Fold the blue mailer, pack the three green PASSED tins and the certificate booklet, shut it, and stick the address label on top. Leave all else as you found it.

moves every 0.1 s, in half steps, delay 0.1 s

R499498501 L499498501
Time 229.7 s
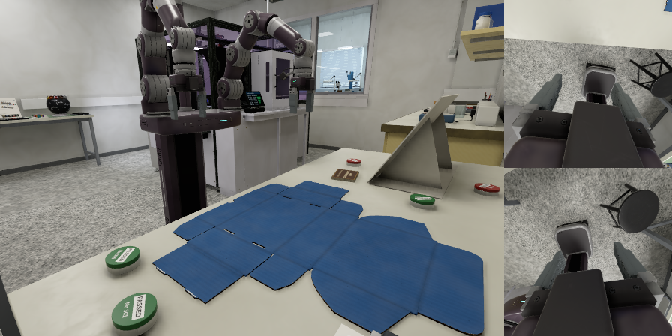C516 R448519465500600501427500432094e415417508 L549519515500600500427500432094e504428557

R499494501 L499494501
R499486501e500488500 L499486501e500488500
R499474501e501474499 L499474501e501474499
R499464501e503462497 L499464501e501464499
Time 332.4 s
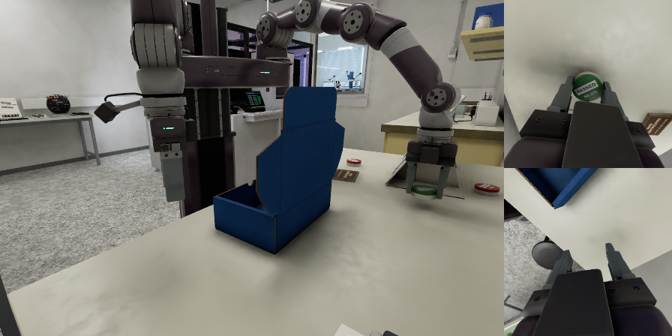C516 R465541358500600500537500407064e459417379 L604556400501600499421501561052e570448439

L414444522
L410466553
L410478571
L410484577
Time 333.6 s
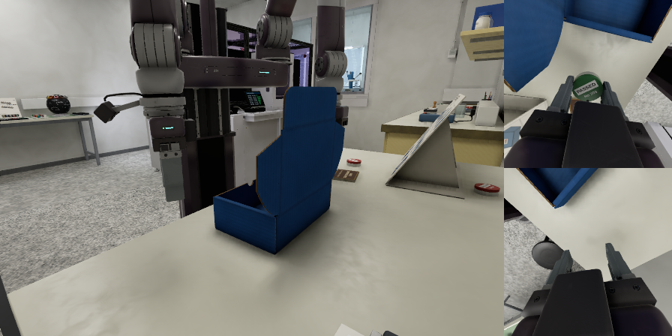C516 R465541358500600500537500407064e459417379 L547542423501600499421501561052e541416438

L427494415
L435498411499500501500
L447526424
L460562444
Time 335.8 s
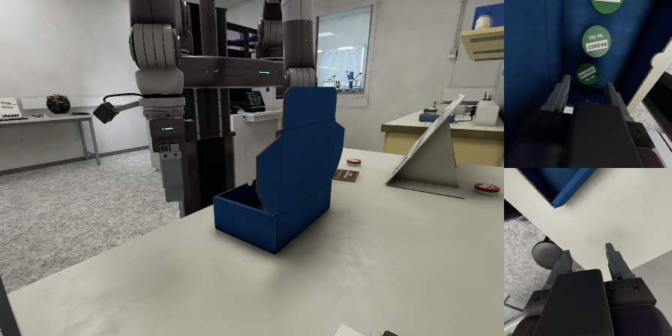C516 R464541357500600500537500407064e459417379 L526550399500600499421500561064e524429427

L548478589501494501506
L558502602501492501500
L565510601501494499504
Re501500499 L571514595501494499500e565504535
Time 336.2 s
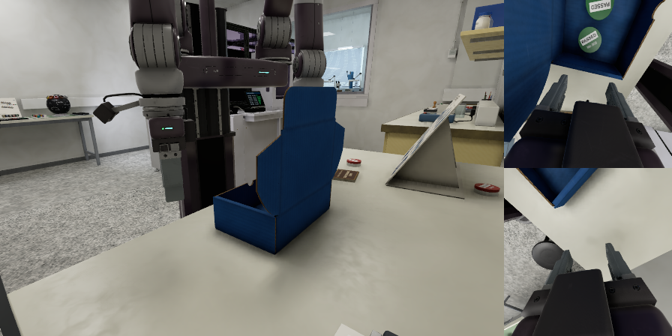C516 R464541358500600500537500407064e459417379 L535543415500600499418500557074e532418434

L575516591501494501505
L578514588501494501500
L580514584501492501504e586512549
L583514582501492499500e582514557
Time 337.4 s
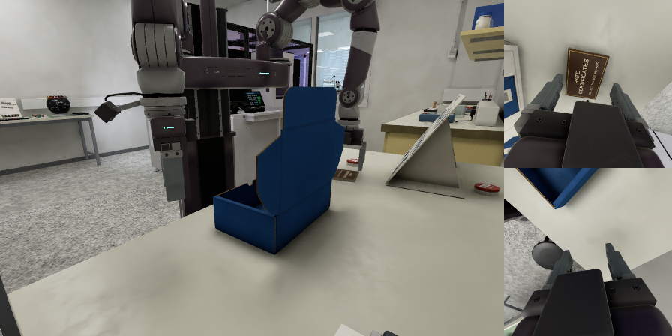C516 R465541358500600500537500407064e459417379 L578563462499600500412499547091e577435463

hold
L499500501
L502506496
L506512492500502500500
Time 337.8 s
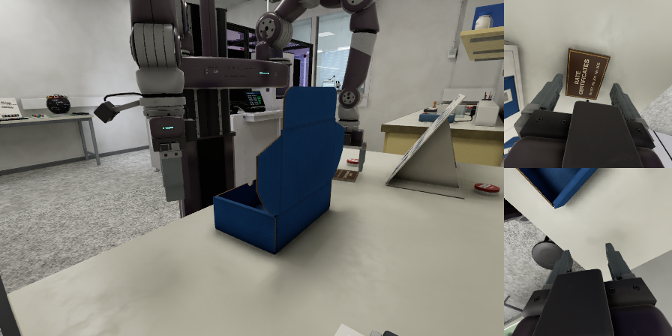C516 R465541358500600500537500407064e459417379 L578563462500600500412500547091e577436462

L505514493
L501514499
L501514501
L500514503
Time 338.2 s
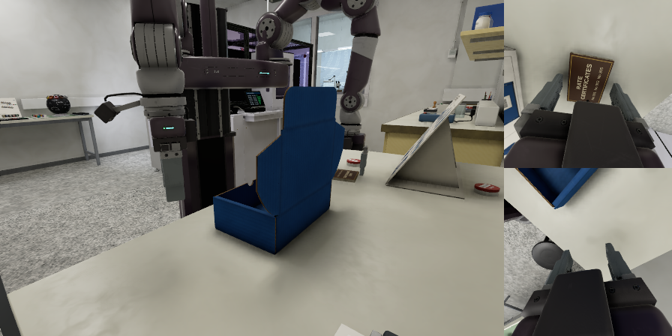C516 R465541358500600500537500407064e459417379 L579566460500600500412500548091e577439461

L499512501
L500508500
L499504501
hold
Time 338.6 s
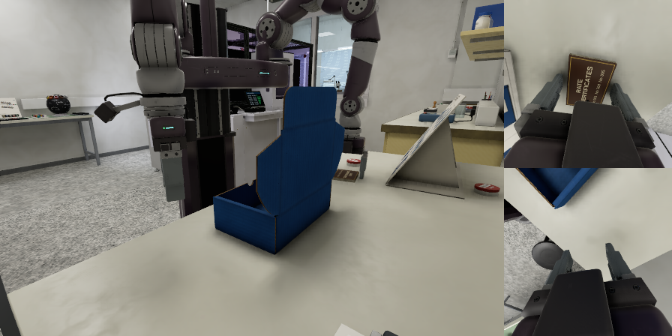C516 R465541358500600500537500407064e459417379 L579569460500600500412500548091e578442461

hold
L499498501500500500474
hold
hold
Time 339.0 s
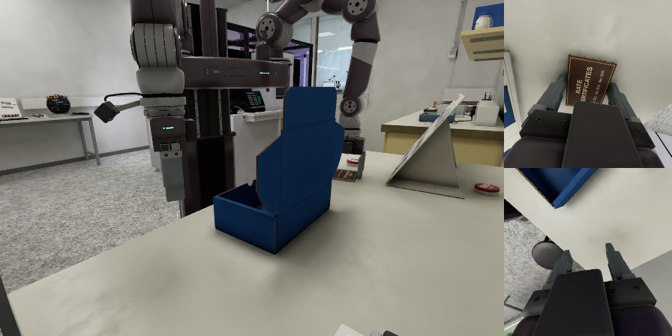C516 R465541358500600500537500407064e459417379 L579569460500600500412500548073e578442461

hold
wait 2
L489454494
L475414482499502499500
L449420460500504500500
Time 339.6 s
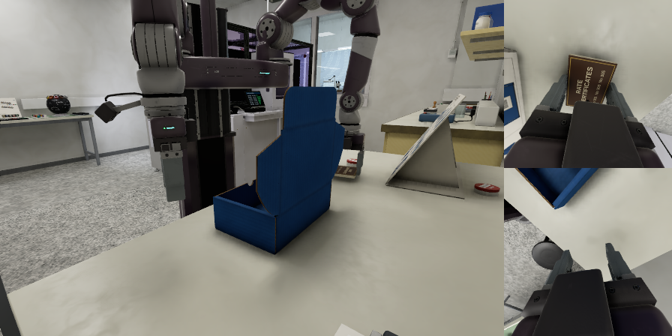C516 R465541358500600500537500407064e459417379 L578563459501600500412501548073e577438461

L425448441501506501500
L414462432500506503500
L412466431499506501500
L414466432499506501500
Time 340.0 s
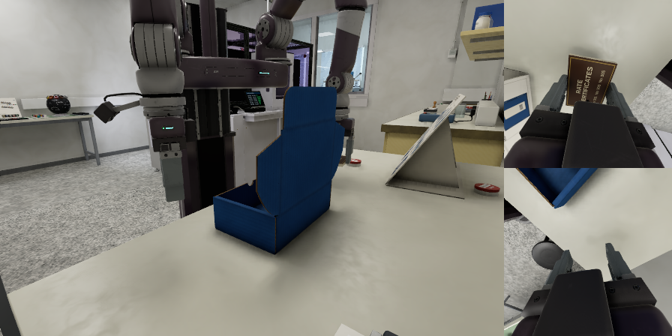C516 R465541357500600500537500407064e459417379 L559550444501600500414501552073e557423446

Re499500501 L415466431499506501500e416470450
Re497502503 L415466431500506503500e416470452
L417468433500506503500
L433476442499506501500
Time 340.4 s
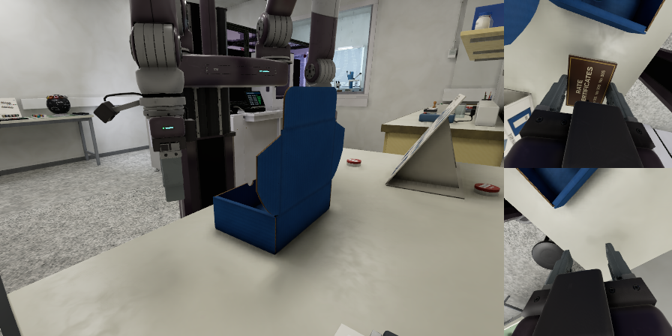C516 R465541358500600500537500407064e459417379 L541544429501600500417500555073e539417435

L453480451
L462482456500504500500
L464484457
L469490463500502500500
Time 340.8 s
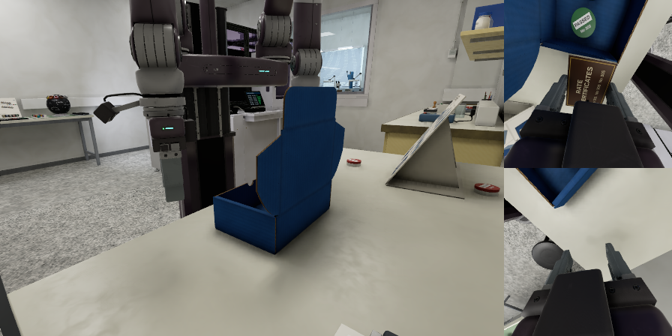C516 R465541358500600500537500407064e459417379 L531540418500600500418500558073e529414433

L474496469499502501500
L480500469499502501500
L482498468500504500500
L482498468
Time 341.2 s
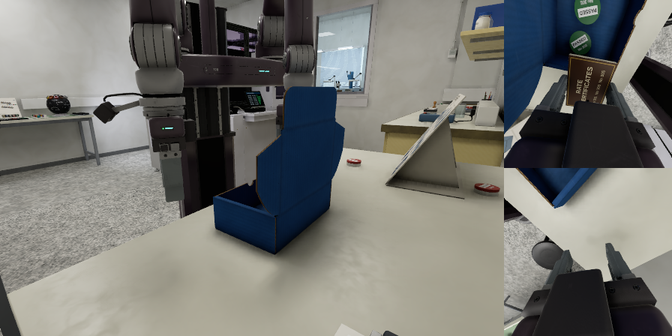C516 R465541357500600500537500407064e459417379 L527540412500600500419500559073e526415431

L478498461
L466498436499504499500
L456504413497506500500
L453520407499506501500
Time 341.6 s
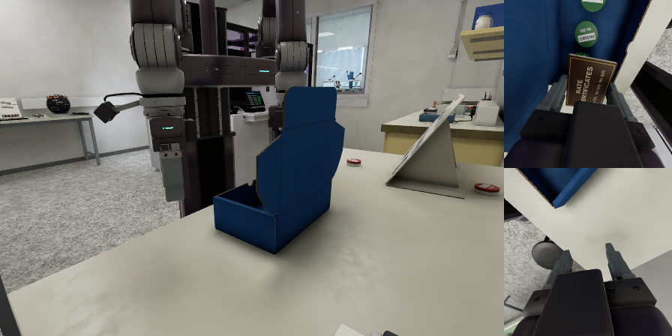C516 R465541358500600500537500407064e459417379 L521540399501600500421501561073e521418429

L460544420499504501500
L477576454
L492594485
L501578501
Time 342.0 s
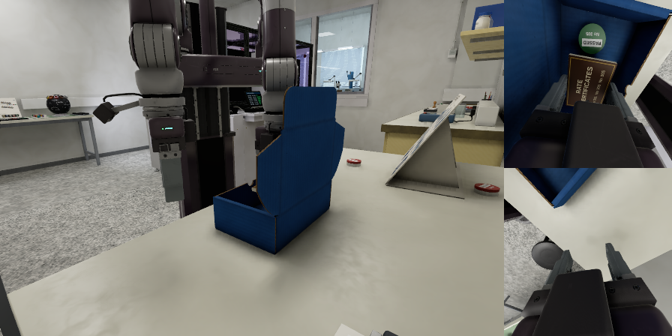C516 R464541357500600500537500407064e459417379 L514553385500600501422500563073e515433422

L501546504497502500500
L501524504
L501514504
L501506501
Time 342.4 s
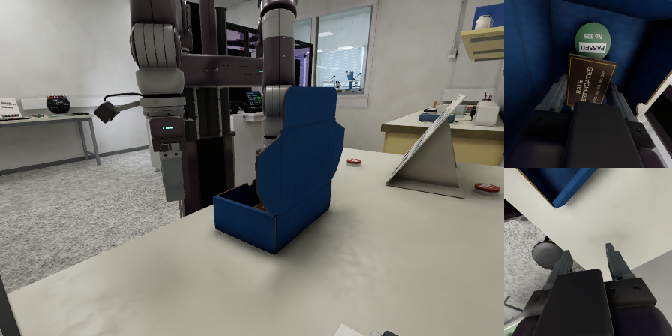C516 R465541358500600500537500407064e459417379 L514562385501600500423501563073e515444421

L501502501500500500511
hold
hold
hold
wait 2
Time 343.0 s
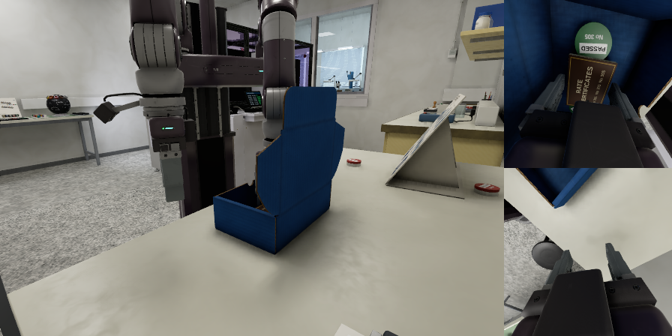C516 R465541358500600500537500407064e459417379 L514563385501600500423501563084e515446421

L500462506499500501494
L500428508500500503485
L498418513
L492424521501500499485
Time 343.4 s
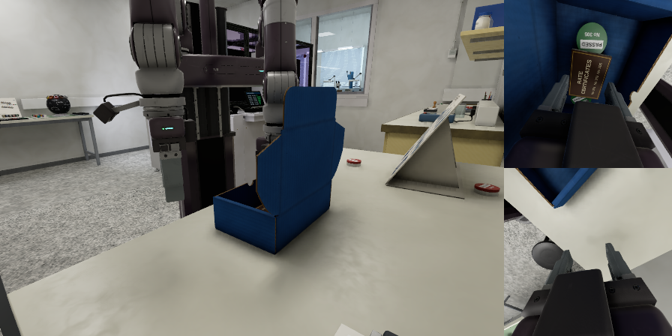C516 R465541357500600500537500407064e459417379 L514553386499600499423500563069e516438422

L480444540
L468468559501498501486
L461488570
L463504569501500499496
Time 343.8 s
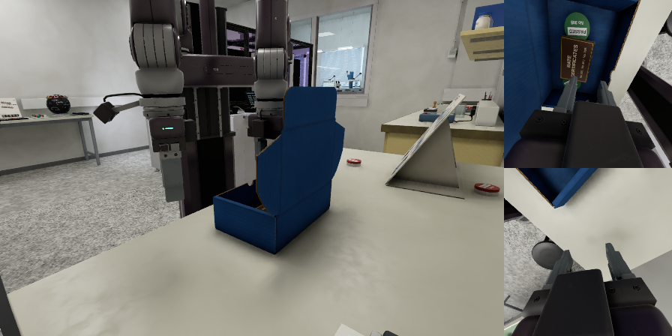C516 R464541357500600500537500407064e459417379 L508544395499600499422500563040e513424426

L475534550
L487558528501500501500
L494554511
L498534504
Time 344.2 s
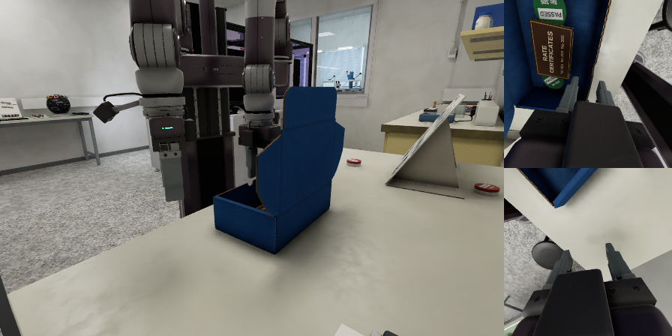C516 R464541358500600500537500407064e459417379 L503552404500600500422500563036e507427426

L500514503
L500502506500500500497
hold
L500498503500500500467
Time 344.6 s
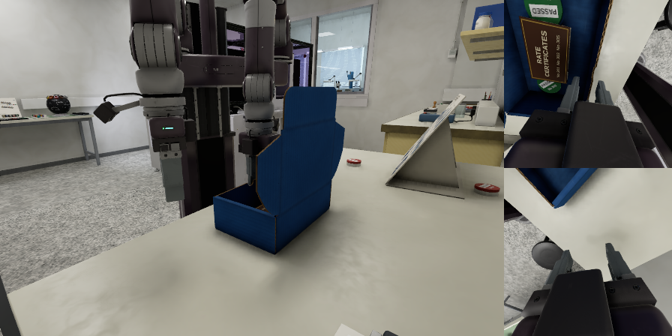C516 R465541358500600500537500407064e459417379 L503555404500600500422499563033e507432426

hold
hold
hold
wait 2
L508498500497504500500
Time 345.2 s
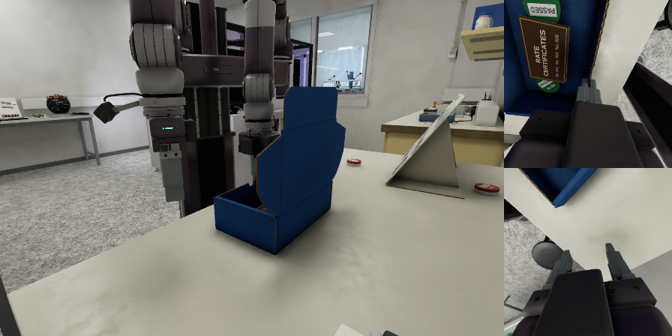C516 R465541358500600500537500407064e459417379 L503555404500600500422499563002e507432426

L520496501497508500500
L535496500499510501500
L550498501500510500500
L562498503499512499500
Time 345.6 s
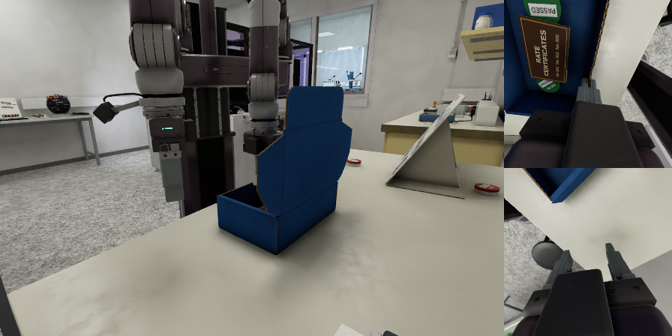C516 R464541357500600500537500407064e459417379 L507555404500600500426500567002e510431425

L569498502497514500500
L574498500499516501500
L575498499500516500500
L567498499499514499500
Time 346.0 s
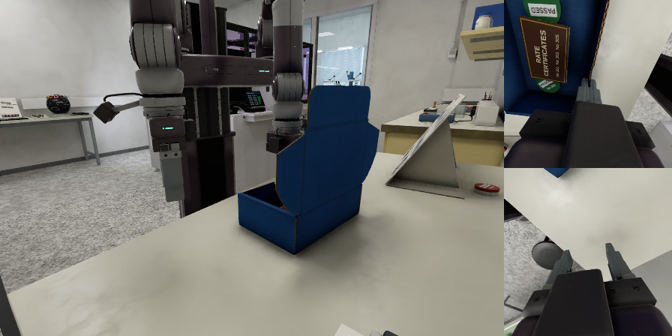C516 R465541357500600500537500407064e459417379 L522555404500600500434500575002e522431425

L555498498499510499500
L538498500499508501500
L525498501499506501523
hold
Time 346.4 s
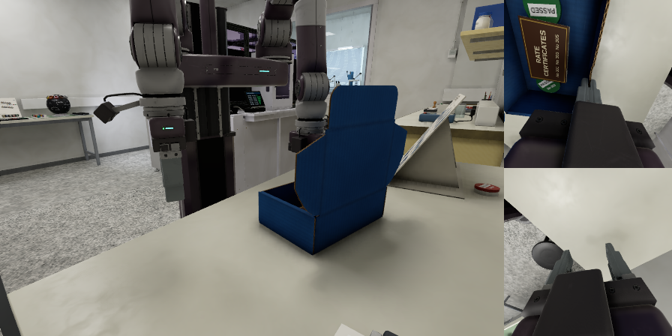C516 R465541357500600500537500407064e459417379 L534555403500600500441500581002e531432426

hold
L500498503
hold
hold
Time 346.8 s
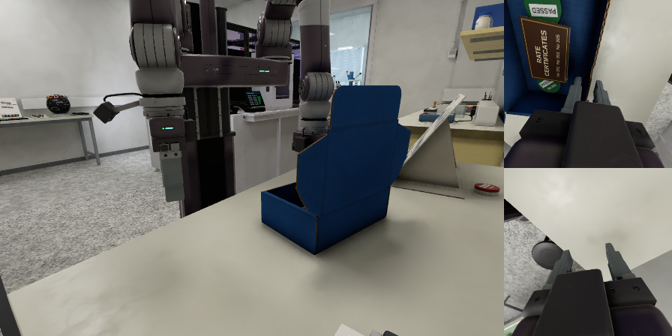C516 R465541357500600500537500407064e459417379 L536555403500600500442500581025e532432426

R534472496496496498496 L507452507500500500507
R568446489493492498491 L517404509499500499509
R583436490492490500500 L539396507496500498500
R584438491492488497495 L564408501494500497500
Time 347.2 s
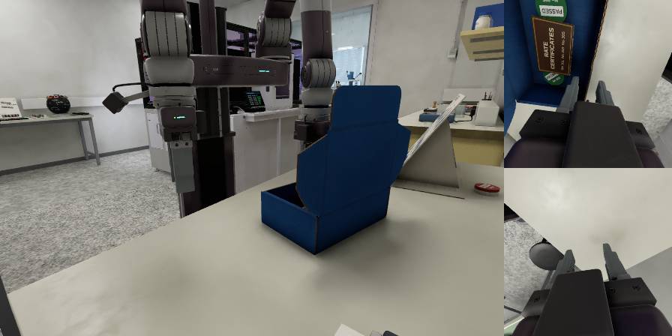C516 R474534356501600497541497409055e465411384 L539542404501600498442502581034e534418431

R584438488493488495500 L579414495494500497500
R581438485493490495495 L584420491492500497500
R581438485493490495500 L585422490492500494500
R581440488495490494496 L585422490492500494500
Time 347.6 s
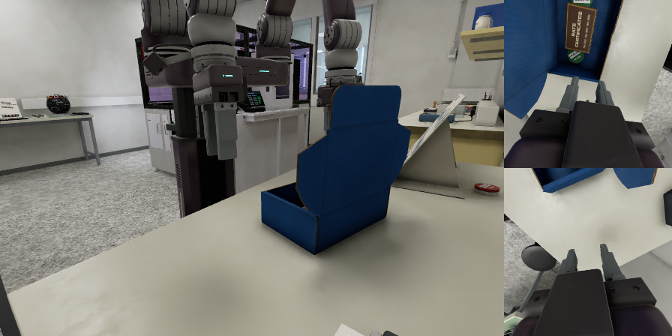C516 R489522353503600491547491412045e471405389 L553526403502600493442507581034e541407438

R581440488493490493500 L590426486492498494500
R584444485493488493495 L592434476493498493500
R589462478495488494500 L591452455492500491500
R585482474495490494500 L583472443493500493500
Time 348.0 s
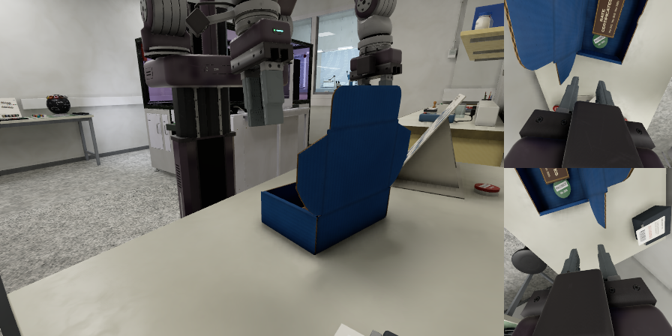C516 R507510350508599487554485417036e476400394 L572511399507599487442514580034e548400445

R553494481496494496500 L553488460496500496500
hold
hold
L496494504
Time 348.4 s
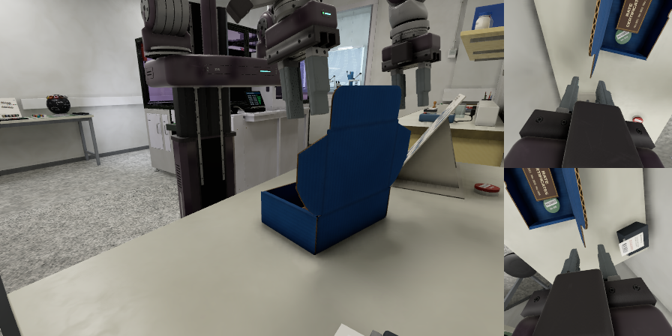C516 R520508346511598485557481420036e481403394 L585508391509598484442518580034e552403444

hold
hold
R501502499 L501502499
hold
